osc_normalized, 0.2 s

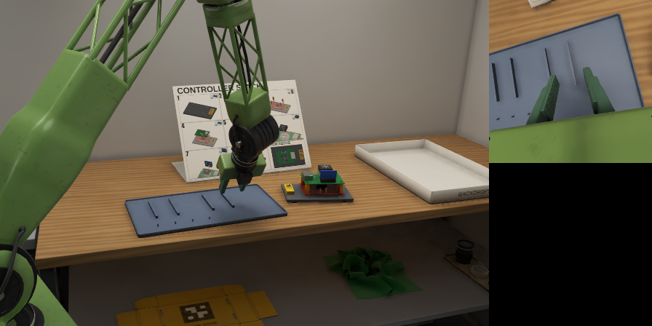R 720 217 874, 18 58 -80, 95 -30 0, 44. Base. Camera -63 -807 1402, 59 73 -33, 78 -62 2

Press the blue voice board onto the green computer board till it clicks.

[0.000, 0.000, 0.000, 0.000, 0.000, 0.000, 0.65, 0.000, 0.000, 0.000]
